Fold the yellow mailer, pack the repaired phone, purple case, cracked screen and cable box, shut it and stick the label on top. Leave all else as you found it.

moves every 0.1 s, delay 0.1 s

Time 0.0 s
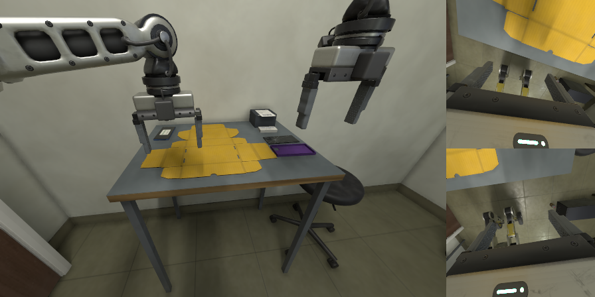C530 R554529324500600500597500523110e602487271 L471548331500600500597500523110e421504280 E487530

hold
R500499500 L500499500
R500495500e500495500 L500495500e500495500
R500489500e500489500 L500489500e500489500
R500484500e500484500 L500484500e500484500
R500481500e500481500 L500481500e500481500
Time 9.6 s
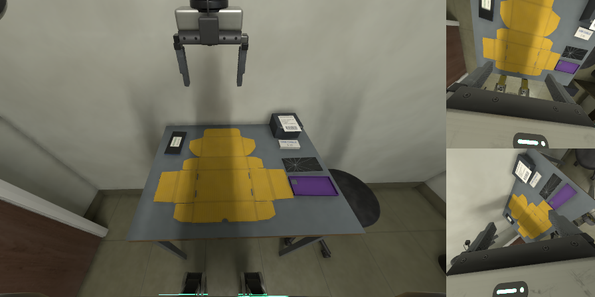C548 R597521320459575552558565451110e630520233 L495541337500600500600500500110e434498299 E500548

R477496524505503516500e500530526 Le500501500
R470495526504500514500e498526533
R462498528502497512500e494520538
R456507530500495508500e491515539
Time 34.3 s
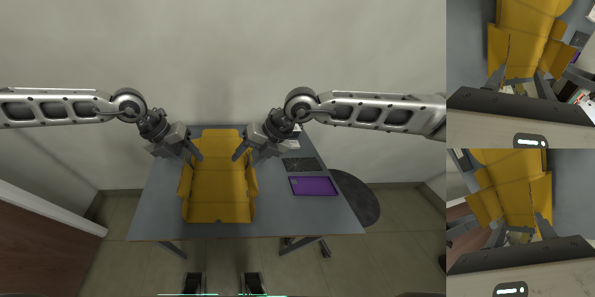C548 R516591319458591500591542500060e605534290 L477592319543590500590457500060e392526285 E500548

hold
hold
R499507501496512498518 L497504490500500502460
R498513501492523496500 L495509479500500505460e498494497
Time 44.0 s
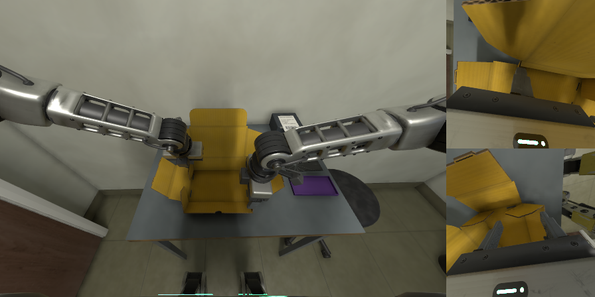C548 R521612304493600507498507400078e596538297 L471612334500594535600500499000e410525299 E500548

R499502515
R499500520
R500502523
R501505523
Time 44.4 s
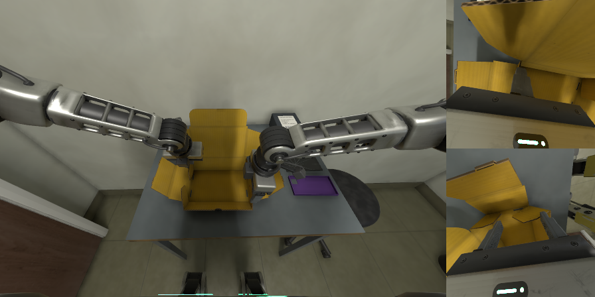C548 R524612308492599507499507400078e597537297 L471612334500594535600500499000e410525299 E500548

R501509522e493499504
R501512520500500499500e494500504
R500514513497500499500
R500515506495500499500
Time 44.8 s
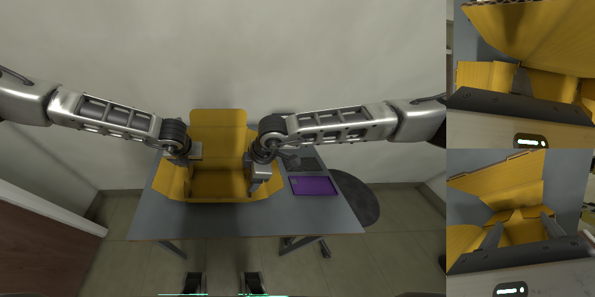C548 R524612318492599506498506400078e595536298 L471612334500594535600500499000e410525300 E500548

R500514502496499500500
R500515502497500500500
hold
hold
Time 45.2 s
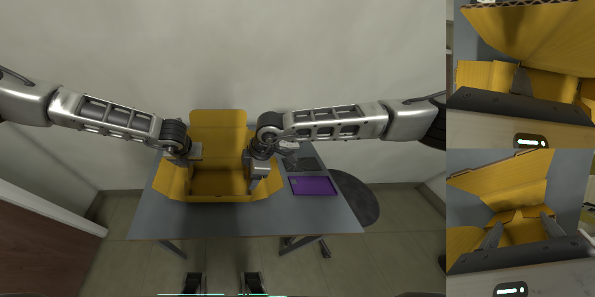C548 R523613319492600502499502400077e594537299 L471612334500594535600500499000e410525300 E500548

hold
R501515502498500499488 L498497497498500500528
L497483492497500499500
L491473486493500496500
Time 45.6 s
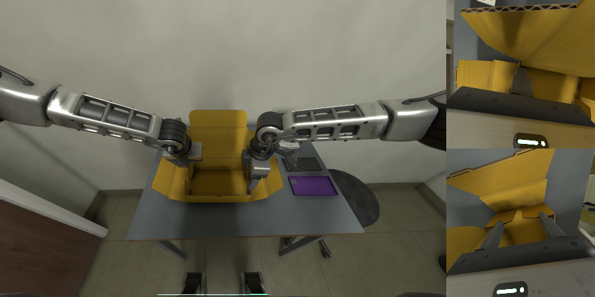C548 R523613319492600502499502400074e593537299 L471612334500594534600500499000e410525300 E500548

R501512501 L484474479487500492500
L475480474480501488500
R501512500 L468487473477501485500
L462496483483501483500
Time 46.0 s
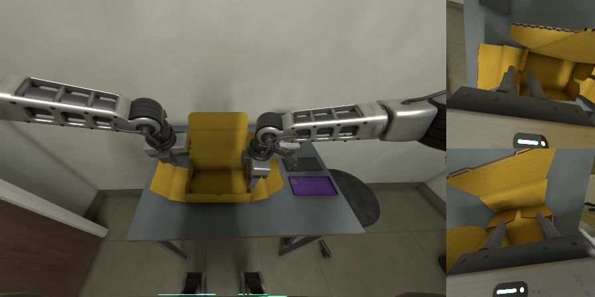C548 R523613319492600502499502400064e593537299 L466601326508597521600492499028e396520289 E500548

R501512499 L457505494492501483500
L454512501497501484500
L457516505499501485500
R501513498 L470523506500500487500
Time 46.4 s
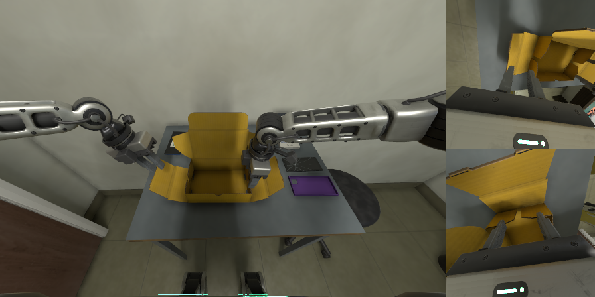C548 R523613319492600502499502400064e594537298 L446601319536593500593464501028e380527269 E500548

L485530505500500490500
L498533504500500493500e503509507
R501512498 L507531503500500495500
L506520502
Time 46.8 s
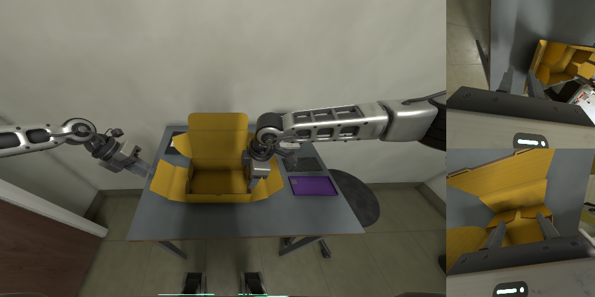C548 R523613319492600502499502400064e594537298 L438613321551586500586449502028e378533265 E500548

L502507501500500499500
hold
R501513498498500500500
hold
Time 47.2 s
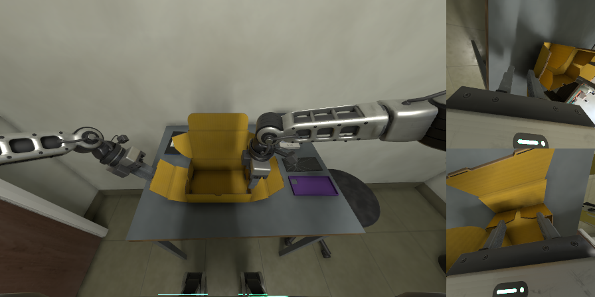C548 R523613318492600502499501400064e594537298 L439617321553585501585447501028e379535267 E500548

hold
R501513499
hold
hold
L501502502
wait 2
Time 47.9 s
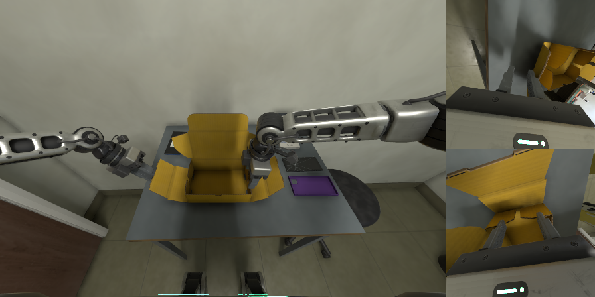C548 R523613318492600501499501400064e594537298 L439617321553585501585447501028e379535267 E500548

hold
L517501500
L535499500
L541492501
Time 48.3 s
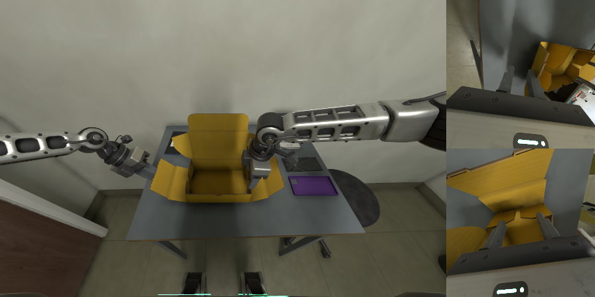C548 R523613318492600501499501400064e594537298 L444618321553585501585447501027e379535269 E500548

L546486501
L537488501
L531493502e511492517
L527499503502499500500
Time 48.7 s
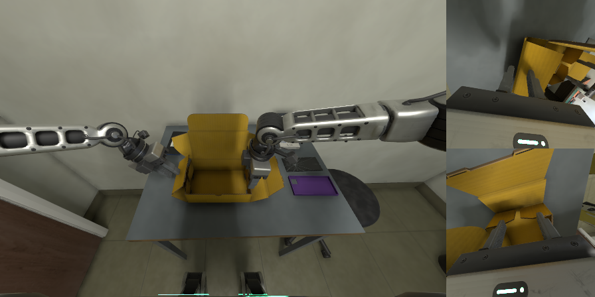C548 R523613318492600501499501400064e594537298 L460612321553585501585447501028e384533276 E500548

L524503505504497501500
L518506508508495504500
L513509510511493509500e511497514
L508509510513493513500e513500514
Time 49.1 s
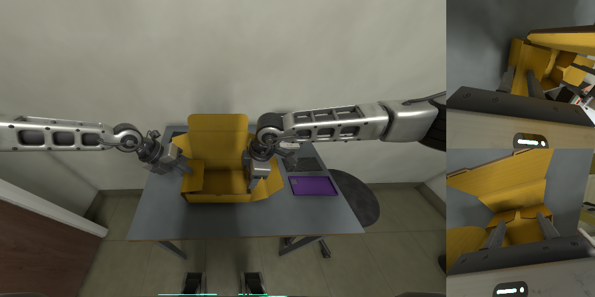C548 R523613318492600501499501400064e594537298 L470613323549587511587451501028e389530283 E500548

L504510509515493516500
L501511508516493520500
L500512507518494523500
L499514505520495524500
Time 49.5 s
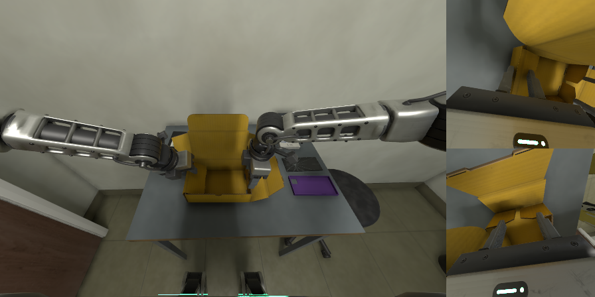C548 R523613318492600501499501400064e594537298 L472615325528591531595470501028e396531290 E500548

L498514503520496522500
L499514502515498517500
L499515502507499510500
L497513502
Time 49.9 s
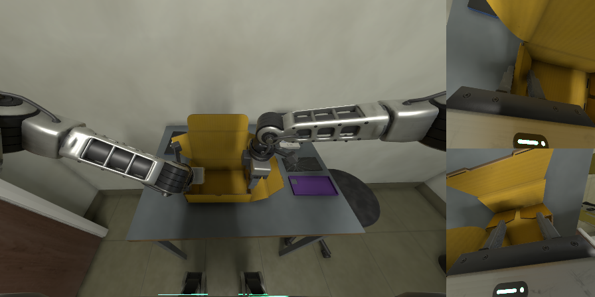C548 R523613318492600501499501400064e594537298 L472621326498582557600501501028e410539299 E500548

L498508501
L499504501500500501500
hold
hold
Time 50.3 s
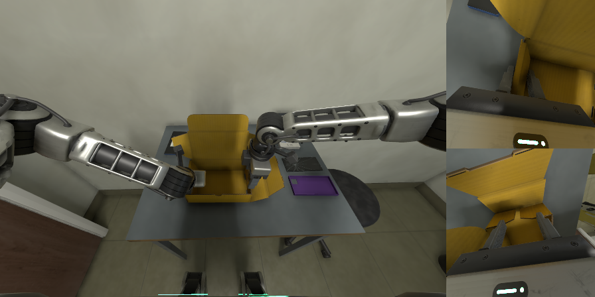C548 R523613318492600501499501400064e594537298 L472623326497582558600503502028e412541300 E500548

L497501502501500501490
L495500502503500502472
L494499502
hold
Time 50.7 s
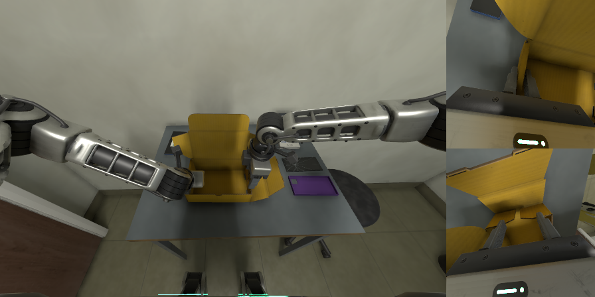C548 R523613318492600501499501400064e594537298 L471622326497580560600503501015e411541300 E500548

L500505501500499501500
L500508501500499499500
R501513500 L500513501500499499500
R501513500499500499500 L500519501500499499500
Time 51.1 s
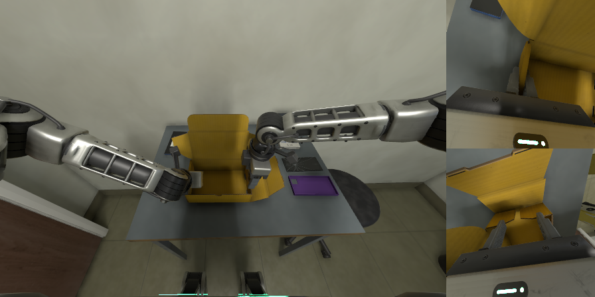C548 R523613318492600501499501400064e594537299 L471623326499580560600501501008e410541299 E500548

L500526501
L500532501
L500531501
L500525500
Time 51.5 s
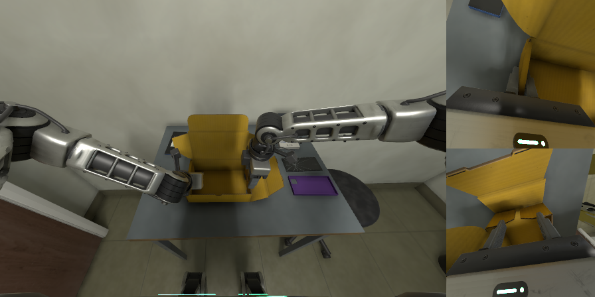C548 R523613319492600501499501400064e594538299 L471625327499579561600501501009e410543299 E500548

L500514500
R500502503499500500500 L500502503499500500500
hold
hold
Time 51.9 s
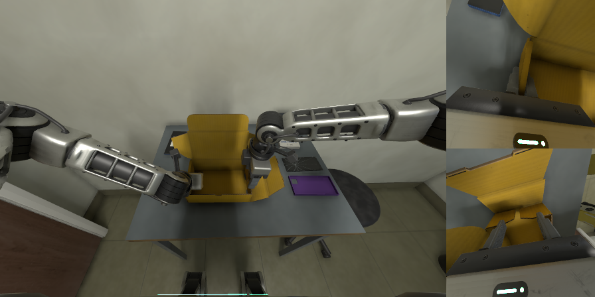C548 R523612318492600500499500400065e594537298 L470625326499579561600500501009e410543298 E500548

hold
R500503501500500500500
L500503500
L500504499498499500500
L500505498
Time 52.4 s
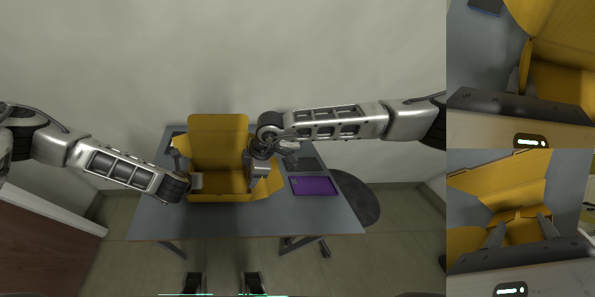C548 R523613319492600500499500400065e594537298 L471625326499579561600500501009e410543298 E500548

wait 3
R499487500500500500463
R500472500500499500500
R504470501501492501500
R507477501502484502500
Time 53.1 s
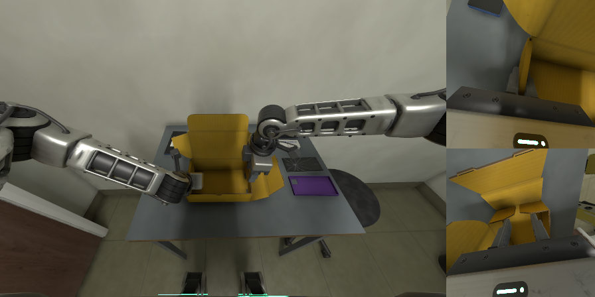C548 R523609318492600501499501400041e595534298 L470625326499579561600500502009e410543298 E500548

R509486501503477503500
R510493501504472503500
R511495501504470503500
R512496501504469503500
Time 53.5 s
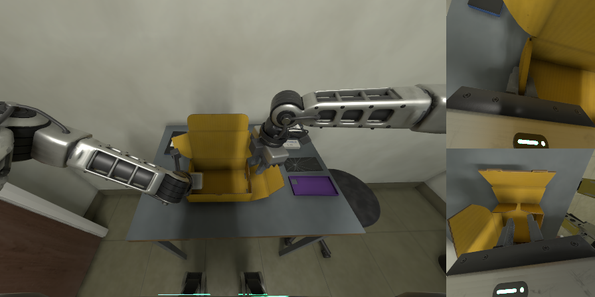C548 R527600319487599502531506405028e601531294 L471625326499579561600500502009e410543298 E500548

R513497501504469504500e515498488
R514498501504469504500e515499487
R517500502506470505500e518501483
R522503502507470507500
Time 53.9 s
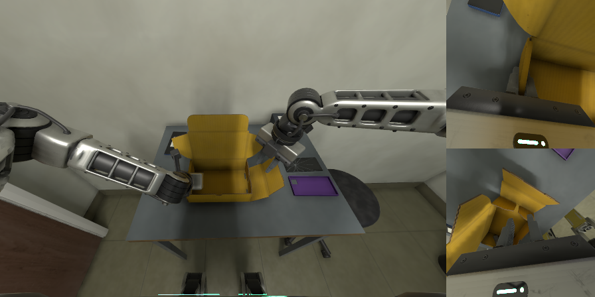C548 R533598319481598501570514430028e607531288 L471625326499579561600500502009e410544298 E500548

R529507504508471510500
R534511506509473512500
R537513506510473512500
R535514505510474512500
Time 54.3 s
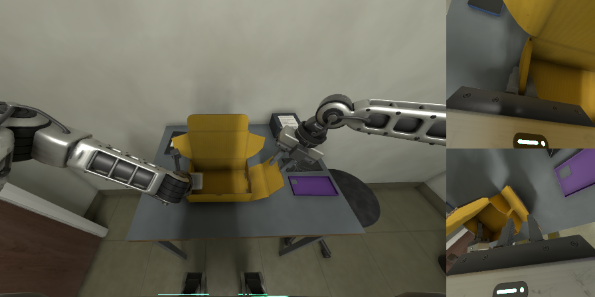C548 R545600320467594502589532468028e618534275 L471625326499579561600500502009e410544298 E500548

R523521504508480511500
R510528504505487509500
R499532503502493506500
R493530502501498505500
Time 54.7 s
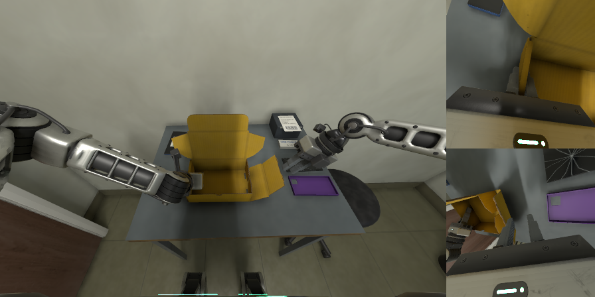C548 R555609322451587500587549499028e623539267 L471625326499579561600500502009e410544298 E500548

R493519500
R498507500
hold
hold
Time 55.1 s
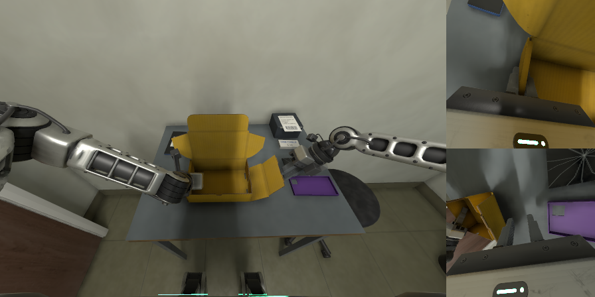C548 R553618323447585500585553501028e621543269 L471625326499579561600500502009e410544298 E500548

R483500500e495497510
R467498500
R461492501
R463486500
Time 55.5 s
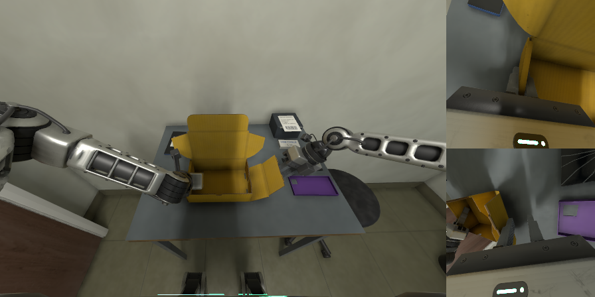C548 R548618322447585500585553501028e619542273 L470625326499579561600500502009e410543298 E500548

R466487500
R470492500
R474498501501501500500
R477502503504502500500
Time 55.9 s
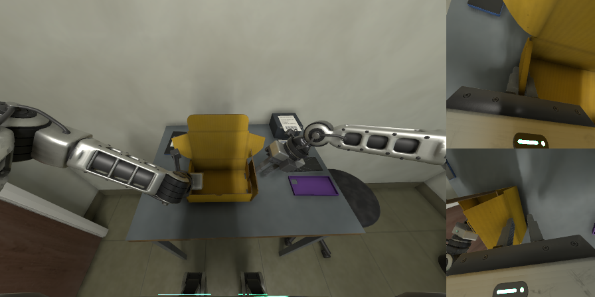C548 R532612322447585500585553501027e614542280 L471625326499579561600500502009e410543298 E500548

R482505506508505496500
R484506509512507492500
R486510510516507487500
R490514510518507481500
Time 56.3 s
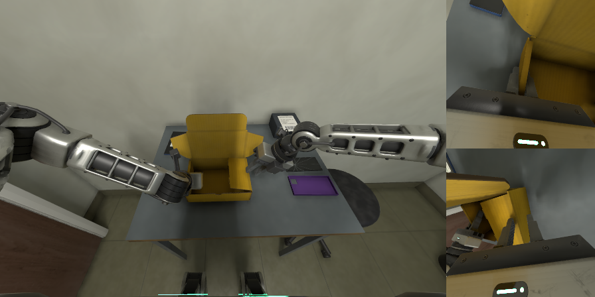C548 R524613324453588513588547501027e609541285 L470625326497579561600501503009e410544299 E500548

R499516508519507476500
R502521506520507474500
R503527505519505476500
R503533504517504478500
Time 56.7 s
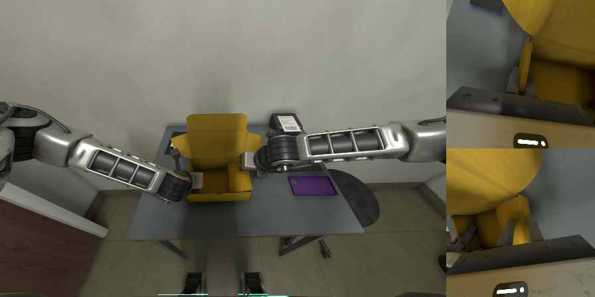C548 R521613327482588543598519503028e599543295 L470626327498580560600501503009e410544299 E500548

R500502503498500501500 L500502503499500500500
R501503503491499506500
hold
hold
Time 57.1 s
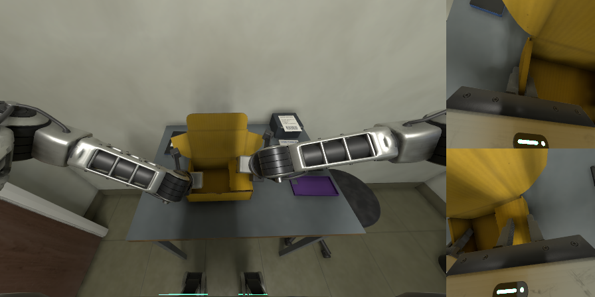C548 R521611326487585551599513503028e597544295 L470625326498580560600501503009e410543298 E500548

R501502500
hold
hold
R507498498494499501500
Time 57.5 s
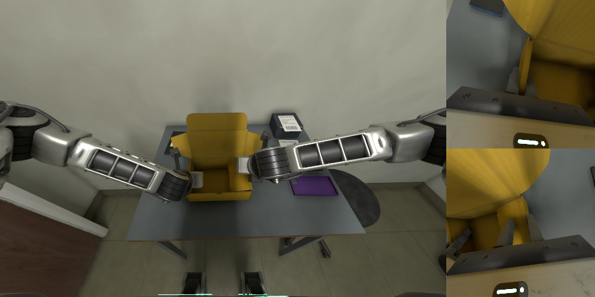C548 R520612327489585552599512503028e595544296 L470625327498580560600501503009e410543298 E500548

R515491495485498504500
R520484493480498506500
R521480492480497507500
R523478492481496509500
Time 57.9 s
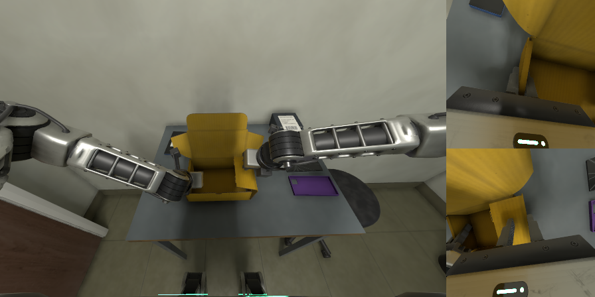C548 R526608325483592535598517502028e603538291 L470625327498580560600501503009e410543298 E500548

R526477493481496511500
R530482495484496512500
R535491497488496511500
R537499498492497509500
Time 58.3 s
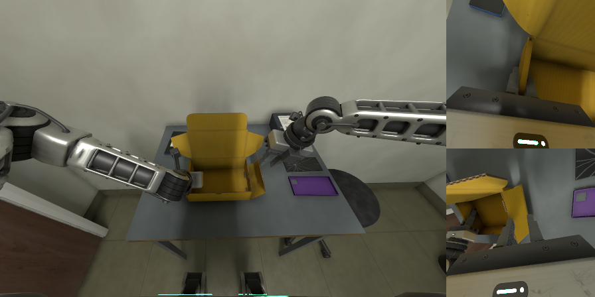C548 R537599322467594509594533501028e615533280 L470625327498580560600501503009e410543298 E500548

R533503499495498507500
R522504500497498505500
R509502500
hold
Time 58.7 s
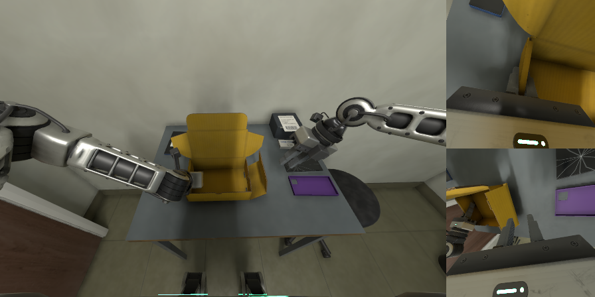C548 R551599322456590499590544501028e622534269 L470625327498580560600501503009e410543298 E500548

hold
R499502501
R499510505500499502500
R498519509500499505500
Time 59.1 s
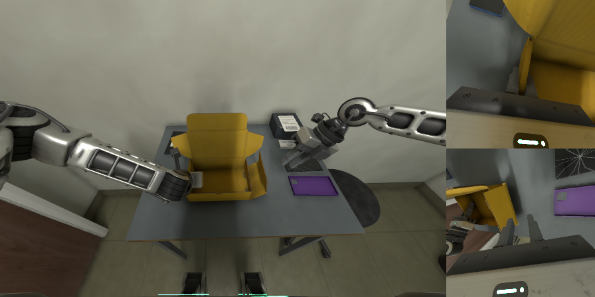C548 R551599322456590499590544502028e622535269 L470625327498580560600501503009e410543298 E500548

R495528507500499506500e495510507
R493532503500499505500e494511508
R493531501500500503500
R494527500500501502500
